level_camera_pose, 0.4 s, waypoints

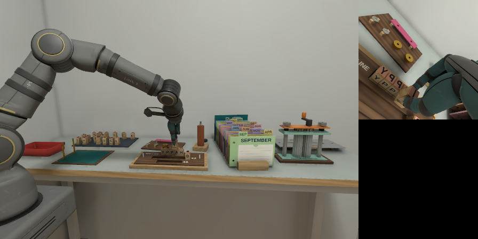R -22 211 704, 1 100 4, 19 -4 98, 7, tips 13 25 104, 13 51 105, 5 38 54. Base. Camera 292, 0 18 98, 100 2 0
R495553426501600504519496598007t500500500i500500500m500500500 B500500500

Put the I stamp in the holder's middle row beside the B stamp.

R501559421503598518512482598000t501509498i501492498
